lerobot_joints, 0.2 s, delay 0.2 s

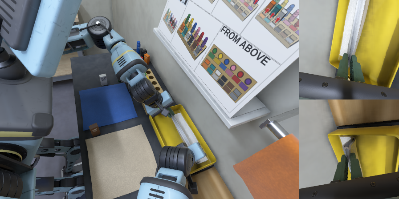R joints 130 60 -101 109 -116 53 -33, 625 -285 874, 63 15 -76, -77 0 -64, 8. L joints 136 2 -109 84 -116 61 1, 624 -85 871, 62 -15 -77, -78 0 -63, 7. Torso joints 311. Base. Camera 348 -407 1440, 29 58 -77, 93 -35 9
{"right_j1.pos": 130.3, "right_j2.pos": 60.1, "right_j3.pos": -101.0, "right_j4.pos": 109.3, "right_j5.pos": -116.4, "right_j6.pos": 53.3, "right_j7.pos": -33.2, "right_grip.pos": 7, "left_j1.pos": 136.1, "left_j2.pos": 1.5, "left_j3.pos": -108.6, "left_j4.pos": 84.2, "left_j5.pos": -115.8, "left_j6.pos": 61.3, "left_j7.pos": 1.4, "left_grip.pos": 6, "t1.pos": 311.4, "forward.pos": 0.0, "left.pos": 0.0, "turn_left.pos": 0.0}

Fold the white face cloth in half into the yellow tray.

{"right_j1.pos": 130.2, "right_j2.pos": 59.9, "right_j3.pos": -101.2, "right_j4.pos": 109.4, "right_j5.pos": -114.2, "right_j6.pos": 55.0, "right_j7.pos": -33.6, "right_grip.pos": 7, "left_j1.pos": 135.5, "left_j2.pos": 1.3, "left_j3.pos": -108.0, "left_j4.pos": 83.8, "left_j5.pos": -113.2, "left_j6.pos": 62.2, "left_j7.pos": 0.4, "left_grip.pos": 4, "t1.pos": 311.4, "forward.pos": 0.0, "left.pos": 0.2, "turn_left.pos": 0.0}
